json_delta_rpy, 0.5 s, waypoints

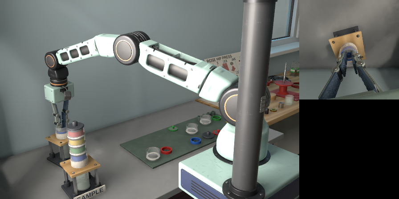R 711 250 935, 13 2 -99, -25 97 -2, 16. Base. Camera -412 620 1436, 76 -55 -34, -60 -80 -3

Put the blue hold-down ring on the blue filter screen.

{"arm": {"position": {"x": -9.8, "y": -18.9, "z": 40.5}}, "base": {"forward": -0.2, "left": -0.2, "turn_left": 0.0}}
